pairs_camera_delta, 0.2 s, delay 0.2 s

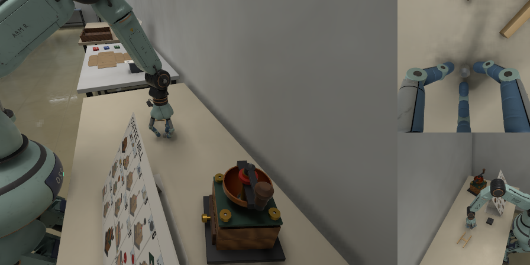R -153 2 906, 1 82 57, 96 -17 23, 37, tips 0 -26 147, 23 13 147, -23 13 147. Base. Camera 1303, -1 -82 -57

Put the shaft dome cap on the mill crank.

position x=+0 y=+6 z=+5 rotation rx=+0.1 ry=+0.1 rz=-0.1 grip=-17 thumb thumb_x=+0 thumb_y=+10 thumb_z=+0 index index_x=-8 index_y=-5 index_z=+0 middle middle_x=+7 middle_y=-5 middle_z=+0
